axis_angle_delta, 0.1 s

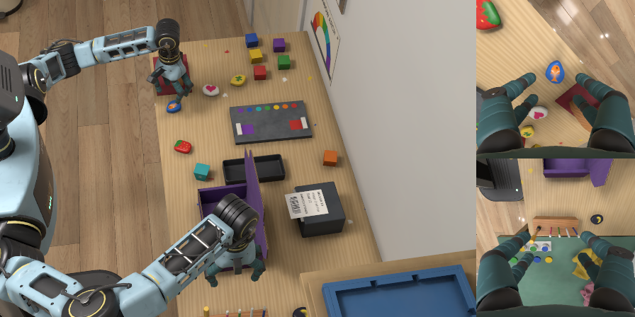R 498 -252 263, 0 0 -100, 100 0 0, 70, tips 19 -43 131, 19 43 131, -19 43 131, -19 -43 131. L 432 446 80, 0 0 -100, -69 72 0, 55, tips 19 35 131, 19 -35 131, -19 -35 131, -19 35 131. Base. Camera 378 -852 1492, 12 58 -80, 99 -16 2

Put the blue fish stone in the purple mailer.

right position: 0.0 0.0 0.1; thumb: 0.0 0.0 0.0; index: 0.0 0.0 0.0; middle: 0.0 0.0 0.0; ring: 0.0 -0.1 0.0
left position: 0.0 0.0 -1.3; rotation: -0.01 0.03 1.00 2.1; gripper: 5.5; thumb: 0.0 0.0 0.0; index: 0.0 0.0 0.0; middle: 0.0 0.0 0.0; ring: 0.0 0.0 0.0
base: 0.0 0.0 0.0
